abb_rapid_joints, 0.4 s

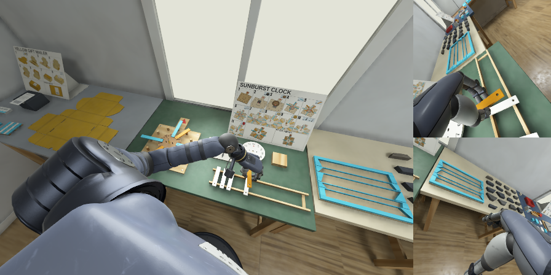R joints -34 47 50 125 64 -78 0, 351 -482 241, 0 0 -100, 100 0 0, 96, tips 15 -12 123, 21 106 124, 4 106 125, -13 107 122, -28 104 102. L joints 16 31 -37 109 50 -64 -24, 442 80 82, 3 -5 -100, -45 89 -6, 14, tips 15 -33 124, 24 -62 126, 6 -61 125, -10 -42 56, -22 -42 51. Torso joints 789. Base. Head 39 52. Camera 109 46 704, 48 39 -78, 63 -78 0
T_ROB_R: MoveAbsJ [-33.8,47.0,50.3,125.4,64.3,-77.8,-0.3], vmax, fine, tool0;
T_ROB_R: g_MoveTo 96.0;
T_ROB_R: Set_thumb [15.0,-12.1,123.0];
T_ROB_R: Set_index [21.1,105.7,124.2];
T_ROB_R: Set_middle [4.0,106.4,125.3];
T_ROB_R: Set_ring [-12.5,106.8,121.6];
T_ROB_R: Set_little [-28.2,104.4,102.2];
T_ROB_L: MoveAbsJ [16.1,31.2,-36.6,108.8,50.5,-63.8,-24.1], vmax, fine, tool0;
T_ROB_L: g_MoveTo 13.9;
T_ROB_L: Set_thumb [14.9,-32.7,124.5];
T_ROB_L: Set_index [23.6,-62.0,125.6];
T_ROB_L: Set_middle [5.9,-61.2,125.1];
T_ROB_L: Set_ring [-10.3,-42.2,56.0];
T_ROB_L: Set_little [-21.7,-41.5,51.2];
Set_torso [789.4];
Set_base [0.0,0.0,0.0];
Set_head [39.1,51.5];

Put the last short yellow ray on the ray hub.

T_ROB_R: MoveAbsJ [-33.8,46.9,50.3,125.5,64.2,-77.8,-0.3], vmax, fine, tool0;
T_ROB_R: Set_thumb [14.9,-12.0,123.1];
T_ROB_R: Set_index [21.1,105.6,124.2];
T_ROB_R: Set_middle [3.9,106.3,125.3];
T_ROB_R: Set_ring [-12.6,106.7,121.6];
T_ROB_R: Set_little [-28.2,104.3,102.2];
T_ROB_L: MoveAbsJ [4.7,46.4,-22.1,117.8,56.7,-60.7,-18.2], vmax, fine, tool0;
T_ROB_L: g_MoveTo 0.4;
T_ROB_L: Set_thumb [15.7,-42.3,121.7];
T_ROB_L: Set_index [23.1,-57.5,124.1];
T_ROB_L: Set_middle [6.1,-56.9,123.6];
T_ROB_L: Set_ring [-10.4,-43.2,56.0];
T_ROB_L: Set_little [-21.1,-41.0,51.5];
